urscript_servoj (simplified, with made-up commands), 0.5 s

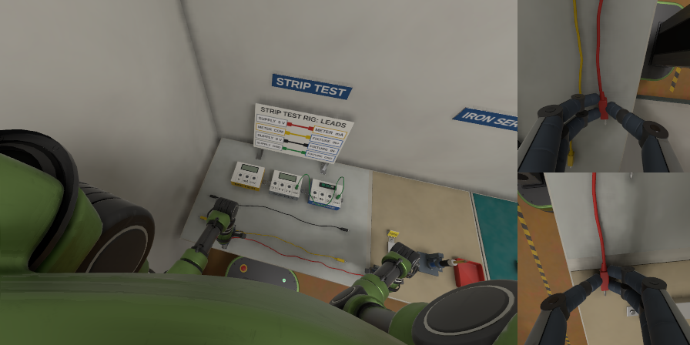R joints 45 -4 71 -28 -95 -40, 235 -453 20, 2 -4 -100, 100 0 2, 6, tips 0 -10 144, 12 13 146, -12 12 146. L joints -7 -19 89 5 -107 7, 236 192 42, 4 -1 -100, -100 -1 -4, 6, tips 0 11 144, 12 -14 144, -12 -10 146. Torso joints 797. Base. Camera 93 16 1033, 44 12 -89, 26 -97 0
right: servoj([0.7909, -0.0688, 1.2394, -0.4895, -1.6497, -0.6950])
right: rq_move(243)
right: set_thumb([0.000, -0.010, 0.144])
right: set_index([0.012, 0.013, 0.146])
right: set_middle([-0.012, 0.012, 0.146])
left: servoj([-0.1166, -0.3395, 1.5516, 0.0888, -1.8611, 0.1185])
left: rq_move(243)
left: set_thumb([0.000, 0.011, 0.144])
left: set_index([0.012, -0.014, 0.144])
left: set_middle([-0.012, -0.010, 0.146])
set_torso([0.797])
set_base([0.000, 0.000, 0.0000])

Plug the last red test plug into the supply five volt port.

right: servoj([0.7293, -0.2583, 1.6684, -0.1887, -1.6806, -0.7573])
right: rq_move(255)
right: set_thumb([0.000, 0.012, 0.132])
right: set_index([0.012, -0.007, 0.137])
right: set_middle([-0.012, -0.009, 0.137])
left: servoj([-0.0741, -0.3383, 1.8020, 0.2409, -1.8844, 0.0983])
left: rq_move(255)
left: set_thumb([0.000, -0.008, 0.135])
left: set_index([0.012, 0.000, 0.138])
left: set_middle([-0.012, 0.012, 0.135])
set_base([0.000, 0.000, 0.0002])
